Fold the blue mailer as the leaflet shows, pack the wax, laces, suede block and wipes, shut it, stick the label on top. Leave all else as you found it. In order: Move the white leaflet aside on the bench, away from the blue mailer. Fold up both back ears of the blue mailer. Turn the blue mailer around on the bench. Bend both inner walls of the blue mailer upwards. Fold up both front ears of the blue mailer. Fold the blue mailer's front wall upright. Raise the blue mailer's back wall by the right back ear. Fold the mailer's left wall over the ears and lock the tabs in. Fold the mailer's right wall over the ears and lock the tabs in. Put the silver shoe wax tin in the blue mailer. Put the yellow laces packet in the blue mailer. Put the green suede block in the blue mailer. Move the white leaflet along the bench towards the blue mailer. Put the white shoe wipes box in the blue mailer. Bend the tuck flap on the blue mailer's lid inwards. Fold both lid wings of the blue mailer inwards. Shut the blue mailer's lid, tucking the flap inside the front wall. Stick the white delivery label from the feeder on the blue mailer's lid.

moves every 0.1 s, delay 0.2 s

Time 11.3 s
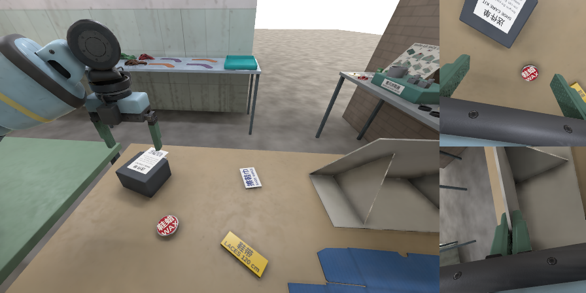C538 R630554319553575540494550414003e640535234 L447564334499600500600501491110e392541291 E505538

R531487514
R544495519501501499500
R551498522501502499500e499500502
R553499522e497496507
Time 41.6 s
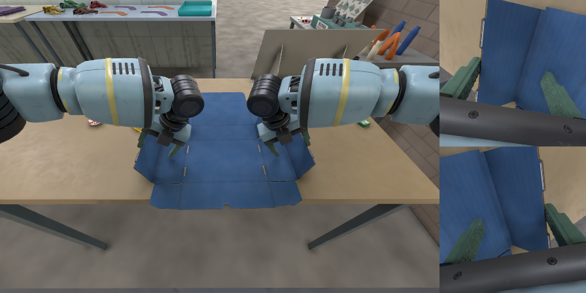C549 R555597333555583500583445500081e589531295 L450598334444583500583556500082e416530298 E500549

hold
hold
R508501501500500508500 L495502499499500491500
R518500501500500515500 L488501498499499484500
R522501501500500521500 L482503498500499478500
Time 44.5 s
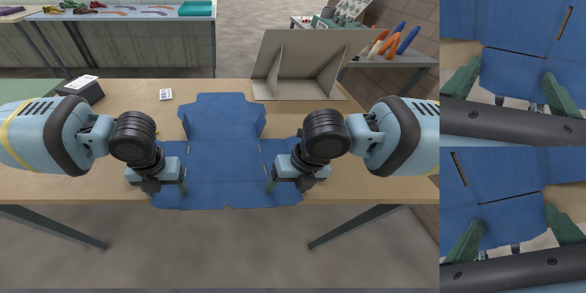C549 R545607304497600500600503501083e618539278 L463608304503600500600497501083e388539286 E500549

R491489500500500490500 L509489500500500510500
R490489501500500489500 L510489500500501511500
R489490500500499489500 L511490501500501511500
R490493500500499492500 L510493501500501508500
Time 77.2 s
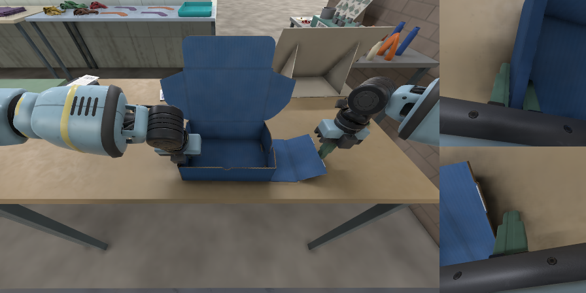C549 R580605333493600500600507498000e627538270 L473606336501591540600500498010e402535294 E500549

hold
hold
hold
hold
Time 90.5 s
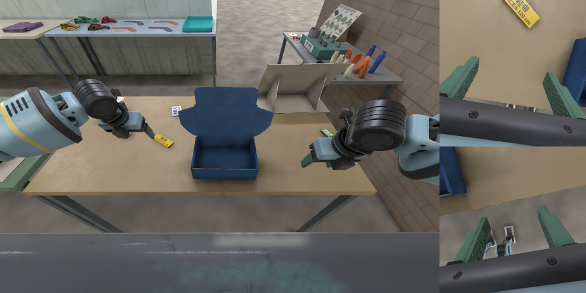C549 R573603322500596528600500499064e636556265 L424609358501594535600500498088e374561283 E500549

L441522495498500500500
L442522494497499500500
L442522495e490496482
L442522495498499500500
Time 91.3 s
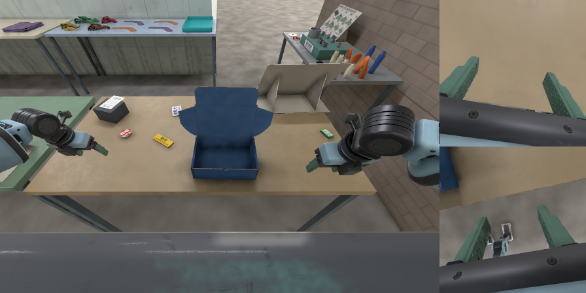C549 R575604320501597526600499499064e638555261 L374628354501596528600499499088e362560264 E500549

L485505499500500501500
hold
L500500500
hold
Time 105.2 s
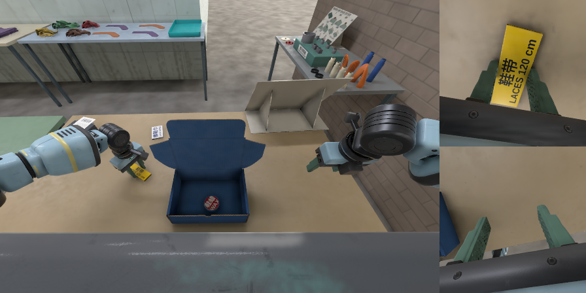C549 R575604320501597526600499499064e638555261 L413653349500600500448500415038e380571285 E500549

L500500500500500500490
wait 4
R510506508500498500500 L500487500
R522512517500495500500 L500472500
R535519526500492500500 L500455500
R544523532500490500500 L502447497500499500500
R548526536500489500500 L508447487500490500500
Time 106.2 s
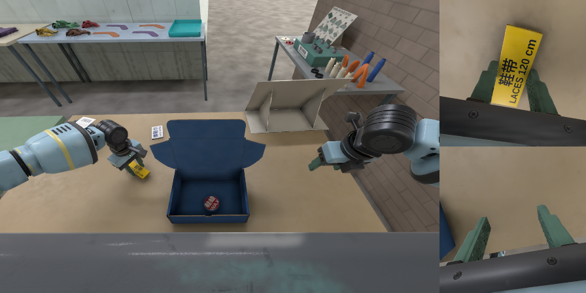C549 R579606323500597526600499503064e639555259 L413647349500600500448500415038e379568284 E500549

R549527537500489500500 L515457474499480500500e486481489
R549526537500489500500 L522475462499471500500
R549526537501489499500 L527491454499464500500
R547526537501490499500 L530500450498461500500
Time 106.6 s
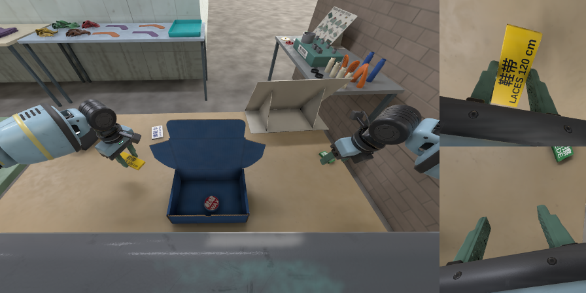C549 R599617338495597525598500518064e640557257 L416626344500600501461501408038e373560281 E500549

R545524535501490500500 L531500450499460499500
R536519528500492500500 L534500454499461499500
R525514519500494499500 L537500460499463499500
R513507511 L547500475499465500500e520511523
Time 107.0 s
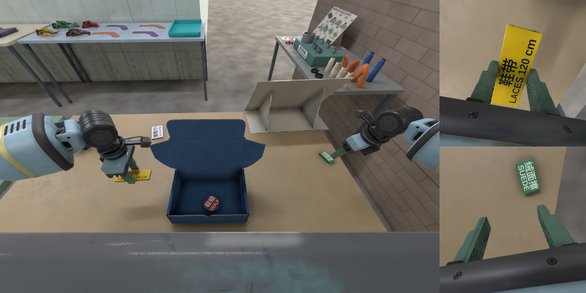C549 R619628353491597524594500533064e635562264 L428624324500600501515501401038e369560276 E500549

L557500491499468500500
L563500503499471500500
L563500508499472499500
L562499509500473499500
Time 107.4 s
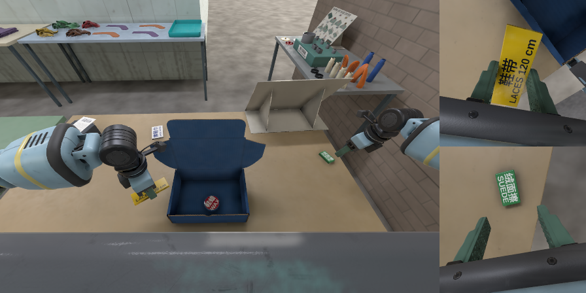C549 R626631359490597524592500538064e632564270 L448623313499600501562501421038e377565284 E500549

R500500500 L562499509500474499500
L563500509500474499500e559509526
L563500509500473500500
L562501509500474500500
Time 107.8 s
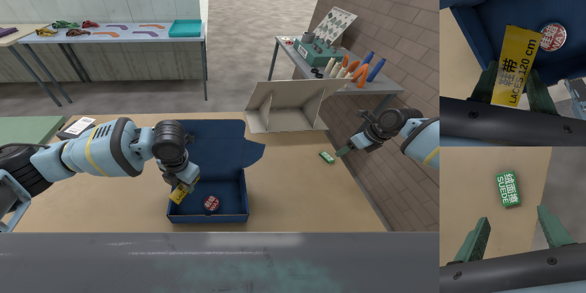C549 R626632359490597524593500538064e632564269 L475623316500600500587500452038e400573299 E500549

L560505509500475499500
L546518507500481499500
L529533505500487499500
L513544503
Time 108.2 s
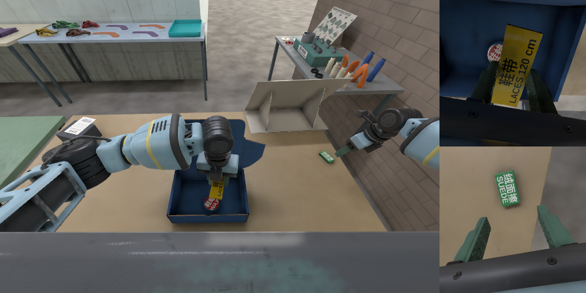C549 R626632359490597524593500538064e632564270 L501624320500600500599500488038e426576306 E500549

L503546502501498500500e505518492
L499541501e501514493
L499533500
L500523500
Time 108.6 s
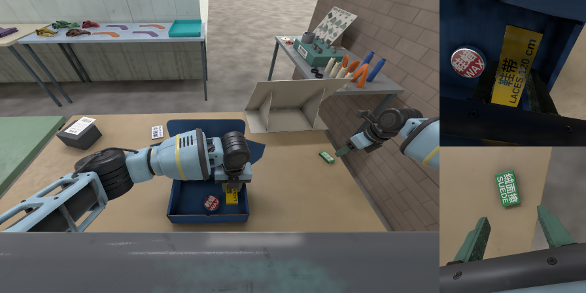C549 R626632359490597524593500538064e632564269 L510641321500600500600500500038e435583303 E500549

L500515500500500500512
L499508500
hold
hold
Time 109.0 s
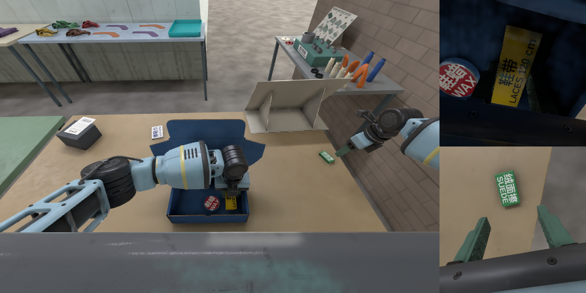C549 R626632359490597524593500538064e632564269 L509651321499600500600501500039e436587301 E500549

hold
hold
R497509505 L500486500
R493519511e489506513 L500470500
R491529515 L500453501
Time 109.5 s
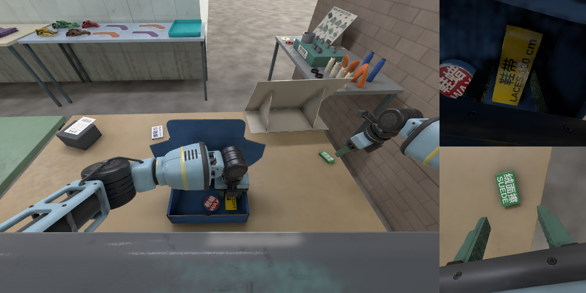C549 R626632359490597524593500538064e632564269 L509652321500600500600500500050e436588300 E500549

R492532515 L497445501500500500535
R494532511 L485448500e484477511
R497525508 L471459500500500500500e471480507
R498518504 L453476502501500500500e455488499
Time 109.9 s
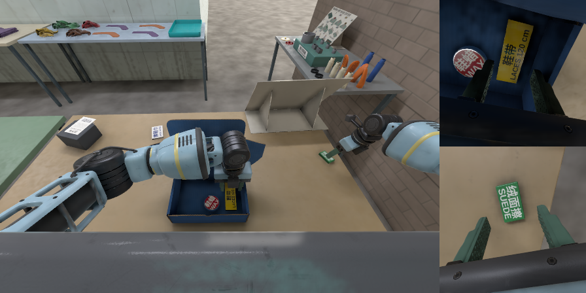C549 R623643364490597524593500538064e626569277 L509634321500600500600500500050e434581304 E500549

R498511502500500500462 L440491503501500500500e444494490
R499505501 L434499503501500500500e439496484
L434499502502500500500e440494479
L434499503502500501500e442492475
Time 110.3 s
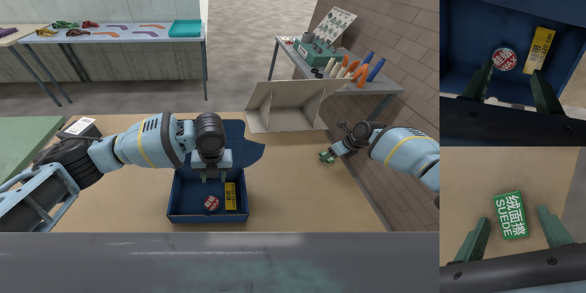C549 R621651366490597523592500538059e620573280 L491623322500600502600500500059e416575304 E500549

L434497505503500501500e445488471
L435496509504500500500
R500500500 L436494513506500500500
L436493515508501501500
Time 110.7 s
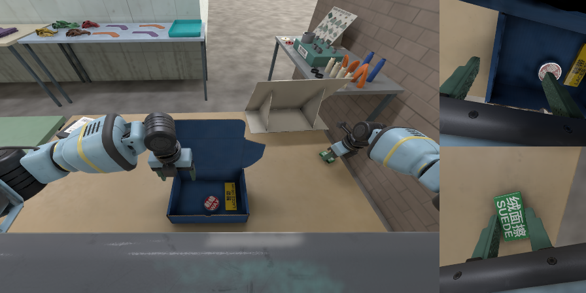C549 R621651366490597524593500538033e620574280 L462622324500600505600500500085e390572293 E500549

R500500500500500500490 L437492516509501501500
L438492516508500500500
L441492515508500500500
L453494512507500501500e480484471
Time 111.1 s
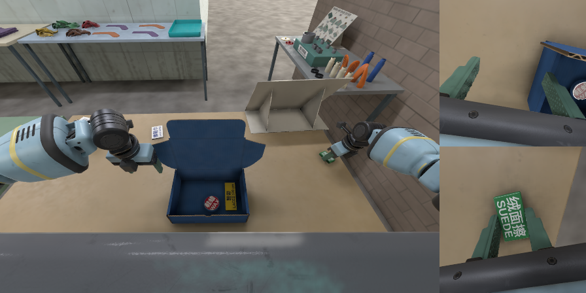C549 R621651366490597524592500538033e620574280 L435619330500599516600500499085e371565277 E500549

L467495509505500501500
L483497505
hold
hold
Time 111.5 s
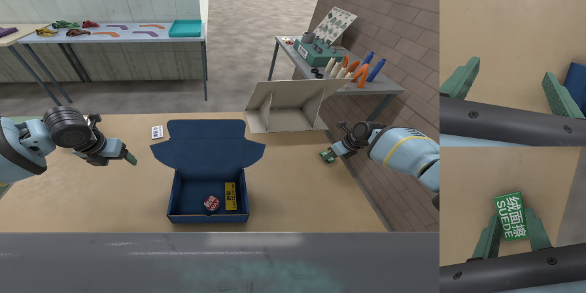C549 R622651367490597524593500538033e621574281 L415616335500597525600500499085e362559265 E500549

hold
L500500500
hold
R501493499
R502481496
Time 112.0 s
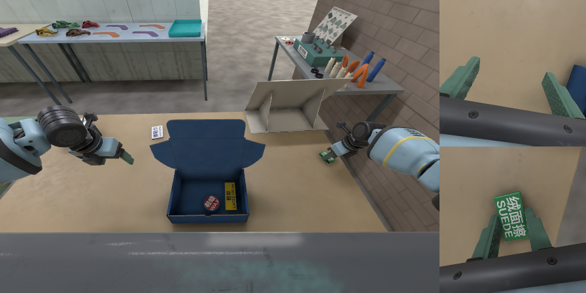C549 R621651367490597524592500538033e620574281 L413616336500597526600500499085e362559264 E500549

R502464495
R501450496
R492446494500501500500
R476452488e517478485
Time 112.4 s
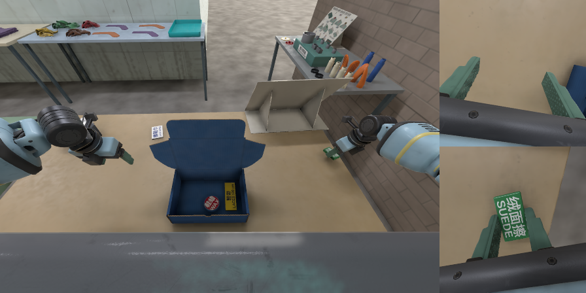C549 R622641365490597524593500538033e625570277 L413616336500597526600500499085e362559264 E500549

R460467481500502501500e515482485
R448484476500503501500e510492488
R442497473499504501500
R441501472499504501500
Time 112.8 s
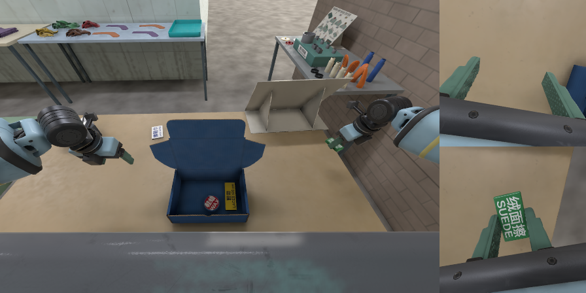C549 R610623359491596525594499535033e632561271 L413616336500597526600500499085e362559264 E500549

R441500473500503501500
R440500472500503501500
R440500472499503500500
R441500473499504500500e487507517
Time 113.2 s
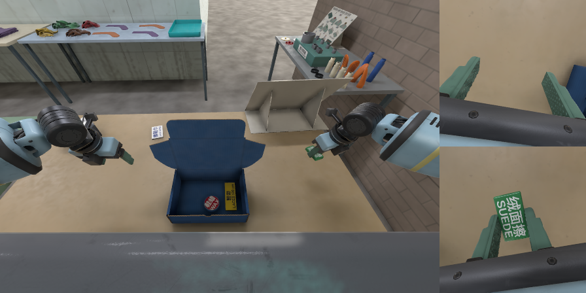C549 R585622347492596525595500530033e633562269 L413616335500597526600500499085e362559264 E500549

R441500473500504501500e484508520
R441499473500503501500e479511522
R441500472499503500500e473514525
R441499472500504500500e468515528
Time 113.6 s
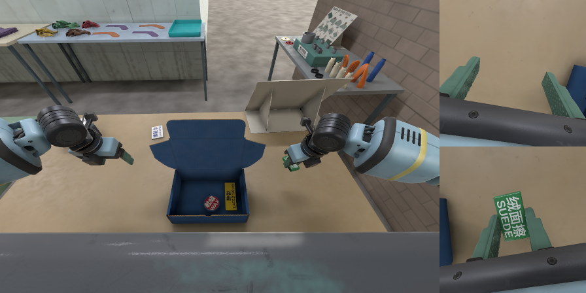C549 R560622335494596525597500525033e628565275 L413616335500597526600500499085e362558264 E500549

R440500477500505501500e460517531
R438500485499505501500e451517533
R437498496499506500500e443513533
R436499504500508500500e437510530
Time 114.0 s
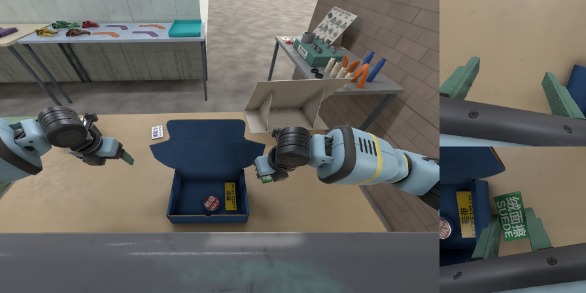C549 R535622325495597526598500519033e614572287 L413616335500597525600500499085e362559264 E500549

R436500509500509500500e435508525
R437500511500509500500e434505520
R446510510501507500500e443507511
R460526507501505501500e459512501
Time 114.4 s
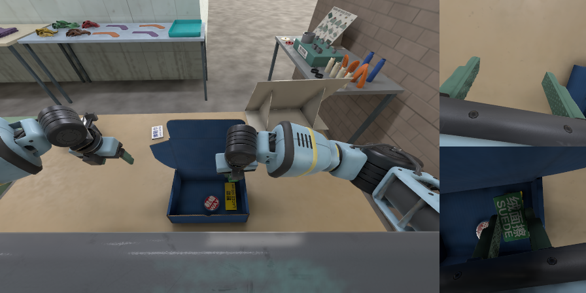C549 R507622327499597525600500507033e588577301 L413616336500597526600500499085e362559264 E500549

R478539504500503501500e477517495
R492546502e491519491
R500545500
R502538500
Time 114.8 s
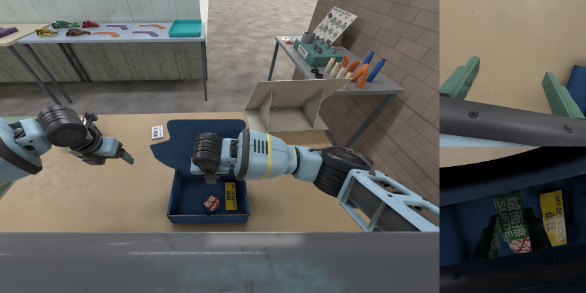C549 R492634330500597525600500500033e569581303 L413616336500597526600500499085e362559264 E500549

R502529500
R501520500
R501510500501500500512
R500505499
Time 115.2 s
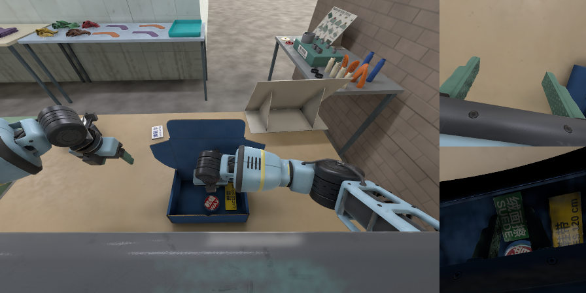C549 R492648330500597525600500500033e568588299 L413616336500597526600500499085e362559264 E500549

R500501500
hold
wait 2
R501486500 L503506513499497499500
R500470500 L506512528498495499500
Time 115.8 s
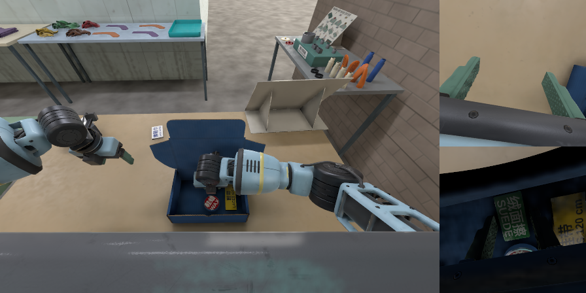C549 R492650330500597526600500500045e567589298 L413616336500597526600500499085e362559264 E500549

R499454501e503479512 L509519544497493500500
R501445501499500500515e503474514 L511523554497491500500
R508441500500498499500e508473513 L512525557497490499500
R517444498500496498500e515474510 L512523555497490499500
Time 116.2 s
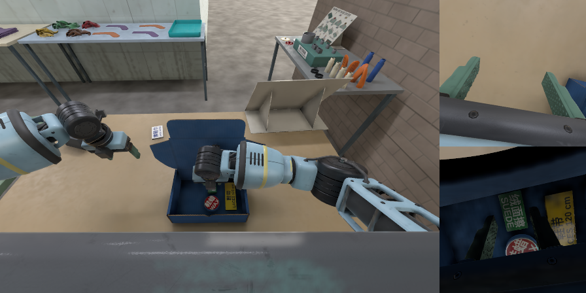C549 R492639330500596526600500500045e569585301 L415621346499597523600500505085e368563274 E500549

R530448496501494497500e526474507 L510519546498492500500
R541452495501491496500e537473504 L508514534499494500500
R548455495501489495500e545462502 L504508518499496500500
R549457497501488495500e548453498 L501502506
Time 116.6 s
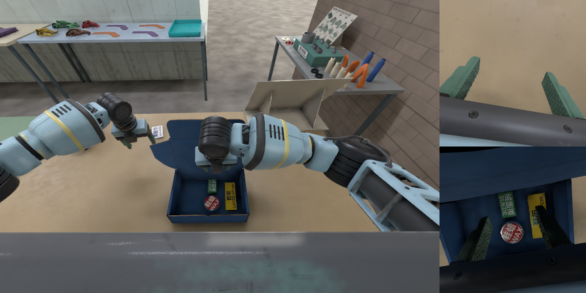C549 R500615329500596527600498505060e575573305 L420630369497598517598500519085e386569291 E500549

R551462506502485494500e549453491
R554471518502482492500e548465485
R554480530503479491500e543478481
R553485538503477490500e538485479 L500500501
